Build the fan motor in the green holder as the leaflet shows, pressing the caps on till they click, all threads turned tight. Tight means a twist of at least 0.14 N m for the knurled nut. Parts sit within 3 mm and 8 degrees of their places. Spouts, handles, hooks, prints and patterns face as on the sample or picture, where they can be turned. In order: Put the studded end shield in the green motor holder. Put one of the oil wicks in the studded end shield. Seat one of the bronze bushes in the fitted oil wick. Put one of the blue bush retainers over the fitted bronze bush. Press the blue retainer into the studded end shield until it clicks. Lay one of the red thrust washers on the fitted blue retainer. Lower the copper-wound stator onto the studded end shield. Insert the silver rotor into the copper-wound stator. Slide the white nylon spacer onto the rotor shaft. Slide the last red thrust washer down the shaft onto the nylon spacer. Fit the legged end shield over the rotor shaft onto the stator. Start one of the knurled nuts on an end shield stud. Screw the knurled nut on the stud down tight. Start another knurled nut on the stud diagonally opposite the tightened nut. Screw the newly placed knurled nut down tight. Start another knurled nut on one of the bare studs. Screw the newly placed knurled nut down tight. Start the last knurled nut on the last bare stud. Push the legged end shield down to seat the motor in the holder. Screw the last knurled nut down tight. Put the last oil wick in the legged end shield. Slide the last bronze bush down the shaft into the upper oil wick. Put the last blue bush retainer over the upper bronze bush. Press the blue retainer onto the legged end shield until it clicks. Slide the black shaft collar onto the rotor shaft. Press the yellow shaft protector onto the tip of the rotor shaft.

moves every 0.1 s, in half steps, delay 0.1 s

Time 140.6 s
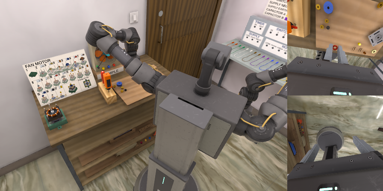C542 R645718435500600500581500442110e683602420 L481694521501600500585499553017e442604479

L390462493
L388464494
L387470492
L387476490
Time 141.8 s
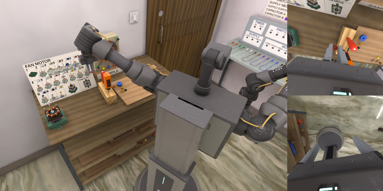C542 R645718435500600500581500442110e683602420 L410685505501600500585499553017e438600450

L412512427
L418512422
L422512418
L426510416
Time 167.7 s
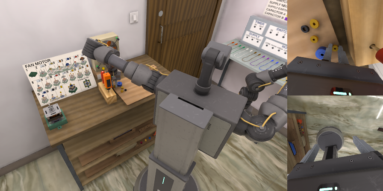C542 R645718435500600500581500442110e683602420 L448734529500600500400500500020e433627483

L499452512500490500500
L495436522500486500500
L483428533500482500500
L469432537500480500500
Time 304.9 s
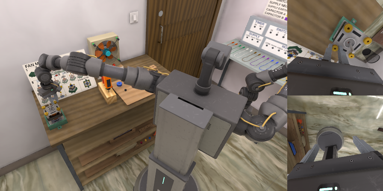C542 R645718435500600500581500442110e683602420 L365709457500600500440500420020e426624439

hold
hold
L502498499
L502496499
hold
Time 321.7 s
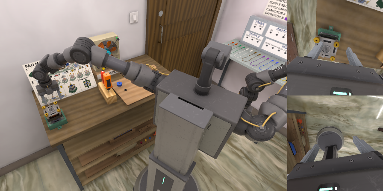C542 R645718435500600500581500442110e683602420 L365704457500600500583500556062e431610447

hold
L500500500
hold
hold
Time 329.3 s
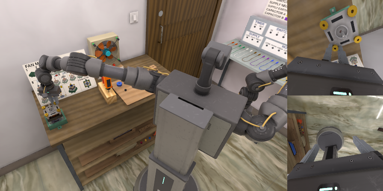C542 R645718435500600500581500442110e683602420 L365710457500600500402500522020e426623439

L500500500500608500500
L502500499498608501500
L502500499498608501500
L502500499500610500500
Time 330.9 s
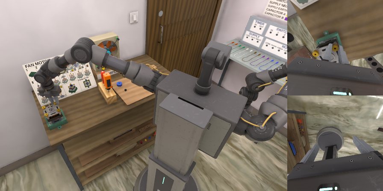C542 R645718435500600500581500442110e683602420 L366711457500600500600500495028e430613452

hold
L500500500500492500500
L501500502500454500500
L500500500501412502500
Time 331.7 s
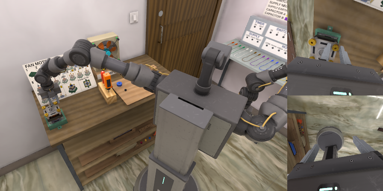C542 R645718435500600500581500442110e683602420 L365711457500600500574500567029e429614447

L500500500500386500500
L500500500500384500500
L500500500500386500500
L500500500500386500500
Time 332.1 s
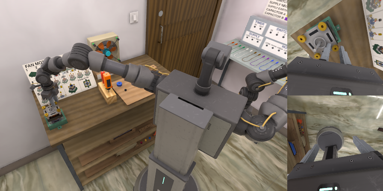C542 R645718435500600500581500442110e683602420 L365711457500600500490500599029e428617442

L500500500500386500500
L500500500500384500500
L502500499499386498500
L502500499499386498500
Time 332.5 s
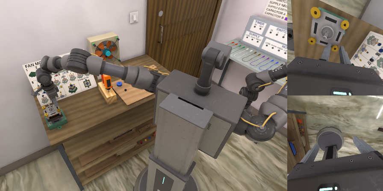C542 R645718435500600500581500442110e683602420 L365711457500600500427500568029e427621440

L500500500500386500500
L500500500500386500500
L500500500500384500500
L500500500500386500500e497512499
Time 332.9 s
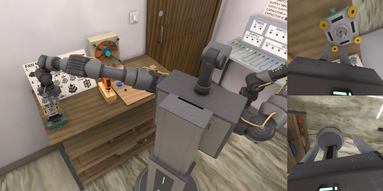C542 R645718435500600500581500442110e683602420 L365711457500600500402500481029e424628438

L500500500500386500500e500500500
L502498499500386500500e500500500
L502498499502386499500e498504501
L500500500502392499482e500502500
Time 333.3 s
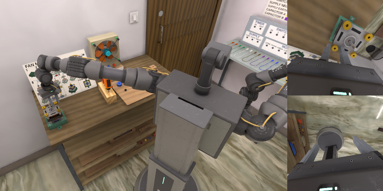C542 R645718435500600500581500442110e683602420 L366710457500600500447500415029e424629438

L499500498500428500500
L500500500500470500500
L499500498500494500500
hold
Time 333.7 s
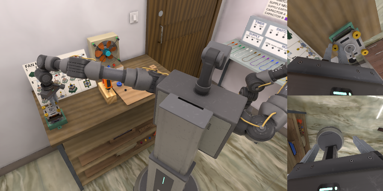C542 R645718435500600500581500442110e683602420 L365711457500600500477500403020e424629438

hold
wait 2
L500500500500546500500
L500500500500592500500
L500500500500616500500
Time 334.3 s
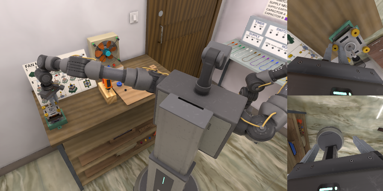C542 R645718435500600500581500442110e683602420 L365711457500600500448500415020e425627438

L499500498498616501500
L499500498498616501500
L499500498498616501500
L499500498500616500500
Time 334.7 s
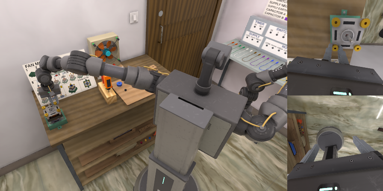C542 R645718435500600500581500442110e683602420 L365711457500600500404500471020e426623439

L499500498500616500500
L499500498498616501500
L499500498499614503500
L499500498499614503500
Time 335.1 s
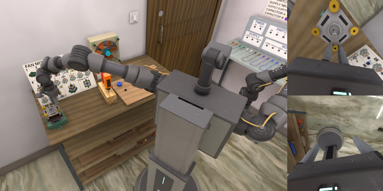C542 R645718435500600500581500442110e683602420 L365711457501600500414500552020e428618442

L499500498500616500500
L499500498500616500500
L500500500498616501500
L500500500499614503500
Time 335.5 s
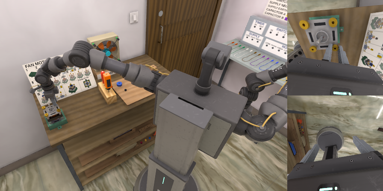C542 R645718435500600500581500442110e683602420 L365711457500600500491500600020e429614447

L500500500500616500500
L500500500500616500500
L499500498500614500500
L499498498500614500500e502498508
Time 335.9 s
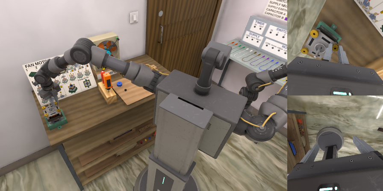C542 R645718435500600500581500442110e683602420 L365711457500600500567500574020e430613451

L500498500498616501500e498500501
L500498500500614500500
L500500500500608500510e501500502
L500500500500570500509
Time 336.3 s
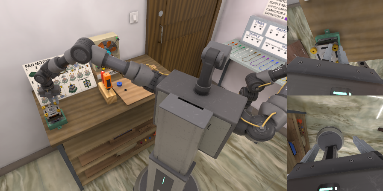C542 R645718435500600500581500442110e683602420 L365711457500600500599500512020e430613452

hold
L499500498500504500500
L500500500500492500500
L500500500500454500500
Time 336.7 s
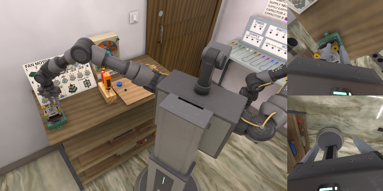C542 R645718435500600500581500442110e683602420 L365711457500600500600500492029e430613452

L500498500500412500500
L500498500501390502500
L499498498501384502500
L502500499500384500500
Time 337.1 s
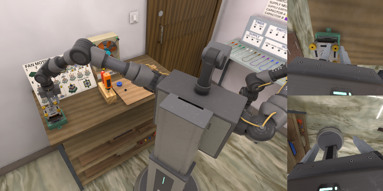C542 R645718435500600500581500442110e683602420 L365711457500600500581500559029e429613447

L500500500500386500500
L500500500500384500500
L500500500500386500500
L500500500500386500500
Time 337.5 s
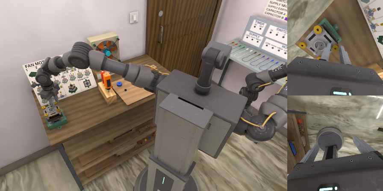C542 R645718435500600500581500442110e683602420 L365711457500600500521500598029e429615444

L500500500500386500500
L502500499502386499500
L502500499502386499500
L500500500500386500500
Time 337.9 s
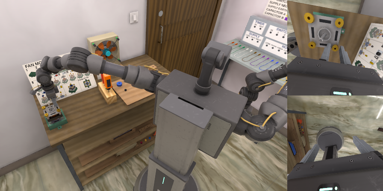C542 R645718435500600500581500442110e683602420 L365711457500600501434499576029e427621439

L500500500499384498500
L500500500499384498500
L500500500500386500500
L500500500500388500500
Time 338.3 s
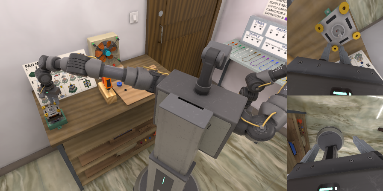C542 R645718435500600500581500442110e683602420 L365711457500600500400500502029e425627438

L502500499500386500500e496514500
L503500501500386500500e499502503
L500500500500386500500e501496502
L500500500502384499500e499502503
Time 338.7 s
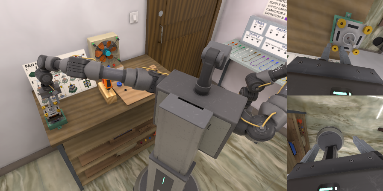C542 R645718435500600500581500442110e683602420 L366711457500600500423500436029e424629438

L499500498502392499482e500500500
L500500500500430500500
L500498500500470500500
hold
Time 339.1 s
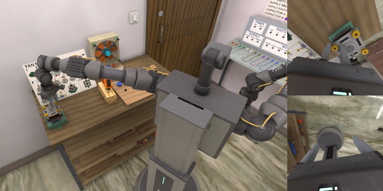C542 R645718435500600500581500442110e683602420 L365711457500600500475500403022e424629438

hold
hold
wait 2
L500500500500546500500
L500500500500592500500
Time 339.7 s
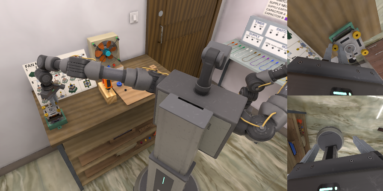C542 R645718435500600500581500442110e683602420 L365711457500600500466500406019e424628438

L500500500500614500500
L499500498498616501500
L499500498498616501500
L499500498500614500500e511468513
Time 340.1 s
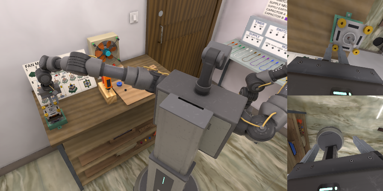C542 R645718435500600500581500442110e683602420 L365711457500600500408500462019e426623440

L499500498500616500500
L499498498498616501500
L500498500498616501500
L500498500499614503500
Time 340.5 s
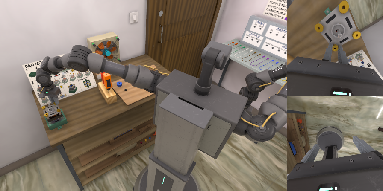C542 R645718435500600500581500442110e683602420 L365711457500600500406500533019e427618442

L499498498501616502500
L499498498500616500500
L499498498498616501500
L500498500498616501500
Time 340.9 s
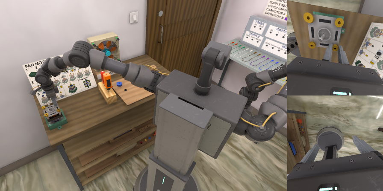C542 R645718435500600500581500442110e683602420 L365711457501600500461500592019e429615445

L500498500500614500500
L500498500500616500500
L500498500500616500500
L500498500500616500500e503498510
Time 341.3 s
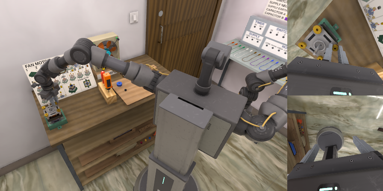C542 R645718435500600500581500442110e683602420 L365711457500600500551500586019e430613451

L500498500501616502500e501498502
L500498500501614502500e501498497
L500498500500616500500e501500497
L500498500500608500510
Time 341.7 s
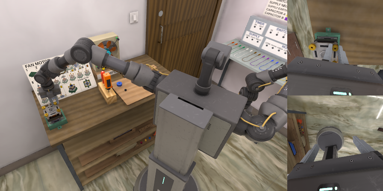C542 R645718435500600500581500442110e683602420 L365711457500600500598500520019e430613451

L500498500500570500500e500500500
L500498500500528500500
hold
L501500497500492500500
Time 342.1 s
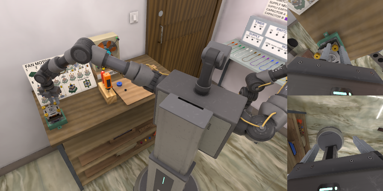C542 R645718435500600500581500442110e683602420 L365711457500600500599500489029e430613451

L500502500500452500500
L500500500500412500500
L500500500500390500500
L499498498500384500500
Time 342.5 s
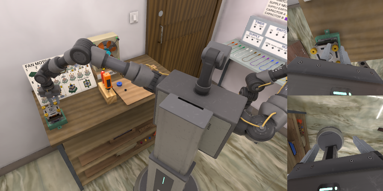C542 R645718435500600500581500442110e683602420 L365711457500600500595500530029e430613450

L500500500500386500500
L500500500500386500500
L501500502500384500500
L500500500500386500500
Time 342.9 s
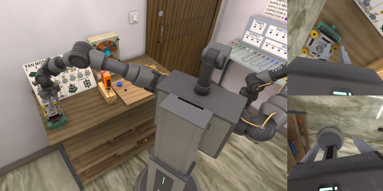C542 R645718435500600500581500442110e683602420 L365711457500600500532500595029e428616444

L500500500500386500500
L502500499500386500500
L500500500500384500500
L500500500499384498500
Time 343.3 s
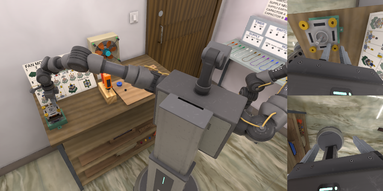C542 R645718435500600500581500442110e683602420 L365711457500600500461500592029e427619441

L500500500499386498500
L500500500500386500500
L502500499500386500500
L502500499500386500500
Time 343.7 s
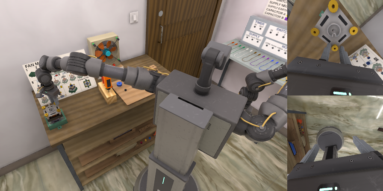C542 R645718435500600500581500442110e683602420 L365711457500600500403500524029e425626438

L500500500500386500500
L500500500500386500500e496510502
L500500500502386499500e500498500
L502500499500384500500e500500500
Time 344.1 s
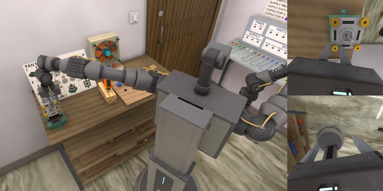C542 R645718435500600500581500442110e683602420 L365711457500600500411500454029e424629438

L502498499500386500500e499500503
L500498500500392500481e499502503
L500500500502430499500
L500502500502470499500
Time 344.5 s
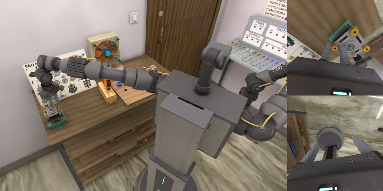C542 R645718435500600500581500442110e683602420 L365711457500600500472500404021e424629438

L499500498500492500500
hold
hold
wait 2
L500500500500546500500
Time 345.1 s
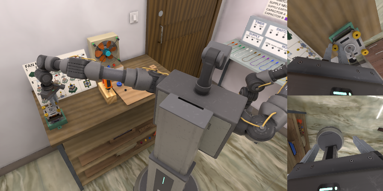C542 R645718435500600500581500442110e683602420 L365711457500600500476500403020e424630438

L500500500500592500500
L500500500500616500500
L500500500500614500500
L500500500498614501500
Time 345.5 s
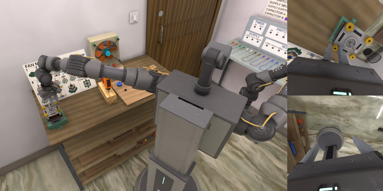C542 R645718435500600500581500442110e683602420 L365711457500600500423500436020e425625439

L499500498498616501500e511466513
L499500498498616501500
L499500498498616501500
L500500500500614500500
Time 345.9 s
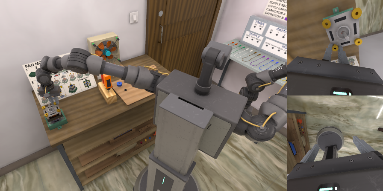C542 R645718435500600500581500442110e683602420 L365711457500600500401500513020e427619442

L500500500500616500500
L500500500501616502500
L500500500501616502500
L500500500499614503500
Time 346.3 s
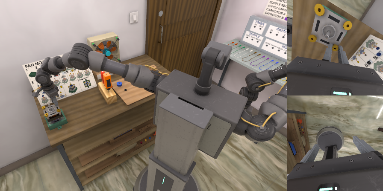C542 R645718435500600500581500442110e683602420 L365711457501600500435500576020e428616444

L500500500498614501500
L500500500500614500500
L500500500500614500500
L500500500500614500500
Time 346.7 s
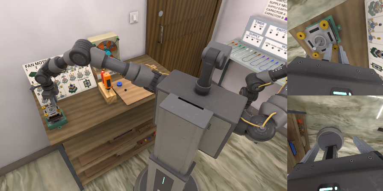C542 R645718435500600500581500442110e683602420 L365711457500600500511500599020e430613448

L500500500500614500500
L500500500500614500500e501500506
L500500500498616501500e500500496
L500500500500616500500
